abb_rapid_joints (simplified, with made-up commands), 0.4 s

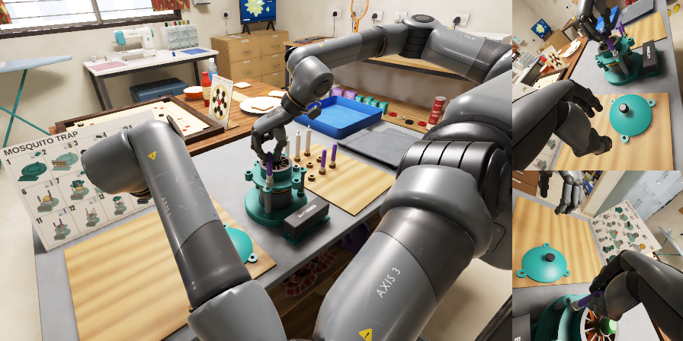R joints 99 31 -81 91 -101 54 -142, 471 186 224, 2 -2 -100, 65 76 0, 7, tips 17 31 123, 24 54 124, 6 55 125, -13 42 57. L joints -19 68 36 115 102 -85 -39, 420 448 204, 0 0 -100, -64 77 0, 45, tips 17 -16 124, 26 -78 125, 6 -78 124, -15 -78 121. Torso joints 603. Base. Camera -22 574 598, 68 -48 -55, -60 -80 -4
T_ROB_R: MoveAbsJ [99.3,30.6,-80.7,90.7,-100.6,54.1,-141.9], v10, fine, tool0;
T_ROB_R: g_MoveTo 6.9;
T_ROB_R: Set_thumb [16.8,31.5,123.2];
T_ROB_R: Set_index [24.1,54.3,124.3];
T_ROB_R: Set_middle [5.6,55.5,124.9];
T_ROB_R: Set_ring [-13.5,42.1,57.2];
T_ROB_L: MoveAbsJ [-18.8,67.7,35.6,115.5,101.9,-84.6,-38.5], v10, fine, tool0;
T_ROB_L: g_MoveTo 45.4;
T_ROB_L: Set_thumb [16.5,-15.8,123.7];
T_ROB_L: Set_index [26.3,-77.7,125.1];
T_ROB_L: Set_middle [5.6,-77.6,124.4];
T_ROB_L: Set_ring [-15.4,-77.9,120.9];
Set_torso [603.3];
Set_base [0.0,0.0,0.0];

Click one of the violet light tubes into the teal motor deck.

T_ROB_R: MoveAbsJ [98.9,30.3,-81.1,90.7,-101.3,53.6,-141.5], v20, fine, tool0;
T_ROB_R: g_MoveTo 0.0;
T_ROB_R: Set_thumb [18.7,47.2,118.3];
T_ROB_R: Set_index [23.2,46.1,121.4];
T_ROB_R: Set_middle [5.6,47.3,120.4];
T_ROB_R: Set_ring [-13.3,41.3,57.7];
T_ROB_L: MoveAbsJ [-18.7,67.8,35.5,115.4,101.9,-84.5,-38.6], v10, fine, tool0;
T_ROB_L: Set_thumb [16.5,-15.4,123.7];
T_ROB_L: Set_index [26.4,-77.8,125.1];
T_ROB_L: Set_middle [5.6,-77.7,124.3];
T_ROB_L: Set_ring [-15.1,-77.8,120.8];
